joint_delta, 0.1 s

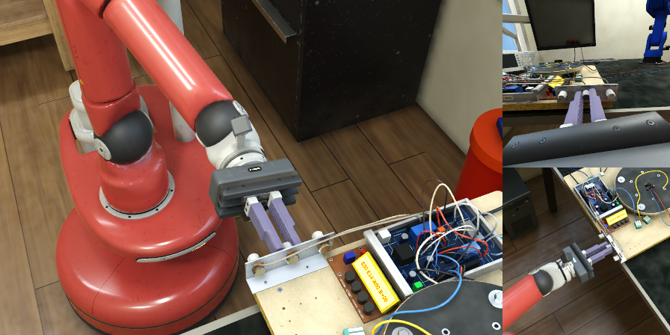R joints -25 -7 -4 127 40 -37 135, 572 107 59, 100 -3 0, -2 -98 19, 13. Torso joints 135. Camera 933 -82 655, -62 25 -75, 40 92 -2

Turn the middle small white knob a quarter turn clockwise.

R490501491502491491616487
